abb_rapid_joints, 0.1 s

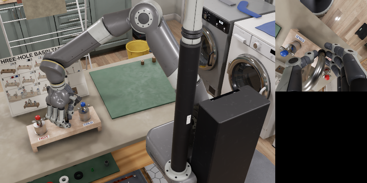R joints -24 30 33 99 -37 66 -78, 419 417 170, 0 0 -100, -56 83 0, 24, tips 0 -22 175, 30 18 177, 0 25 178, -30 19 177. Torso joints 813. Base. Camera -586 558 1054, 71 -35 -61, -45 -89 -2
MoveAbsJ [-24.1,30.4,32.8,99.4,-37.2,65.6,-77.7], vmax, fine, tool0;
g_MoveTo 23.5;
Set_thumb [0.0,-22.0,175.2];
Set_index [30.3,18.1,176.6];
Set_middle [0.0,24.8,178.3];
Set_ring [-30.3,19.2,177.0];
Set_torso [812.8];
Set_base [0.0,0.0,0.0];

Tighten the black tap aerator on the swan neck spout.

MoveAbsJ [-21.1,31.8,37.2,98.9,-40.7,66.7,-99.1], vmax, fine, tool0;
g_MoveTo 8.8;
Set_thumb [0.0,-18.0,174.2];
Set_index [30.3,17.4,176.3];
Set_middle [0.0,20.8,177.3];
Set_ring [-30.3,18.5,177.2];
